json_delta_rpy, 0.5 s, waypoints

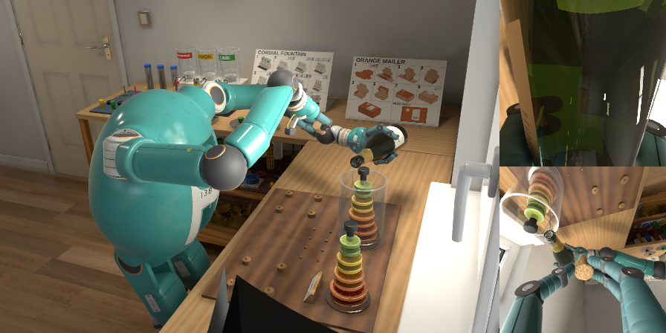R 435 112 358, 20 68 -71, -96 28 0, 18, tips 0 -18 144, 12 15 146, -12 19 146. L 626 313 224, 96 -28 0, 3 8 100, 44, tips 0 36 143, 12 -25 143, -12 -25 143. Base. Camera 743 -1146 880, -34 83 -44, 93 35 -6

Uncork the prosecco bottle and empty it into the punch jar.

{"right": {"position": {"x": -0.8, "y": -0.6, "z": 0.8}, "rotation": {"roll": -0.2, "pitch": 0.3, "yaw": 0.0}, "grip": 0.03, "thumb": {"thumb_x": 0.0, "thumb_y": 28.2, "thumb_z": -15.1}, "index": {"index_x": 0.0, "index_y": -23.3, "index_z": -11.8}, "middle": {"middle_x": 0.0, "middle_y": -25.8, "middle_z": -11.6}}, "left": {"position": {"x": -0.1, "y": 1.0, "z": 8.0}, "rotation": {"roll": 2.1, "pitch": 0.2, "yaw": 0.0}, "grip": 0.24, "thumb": {"thumb_x": 0.0, "thumb_y": -42.3, "thumb_z": -16.2}, "index": {"index_x": 0.0, "index_y": 26.4, "index_z": -7.5}, "middle": {"middle_x": 0.0, "middle_y": 25.0, "middle_z": -7.2}}, "base": {"forward": -0.1, "left": 0.0, "turn_left": 0.0}}
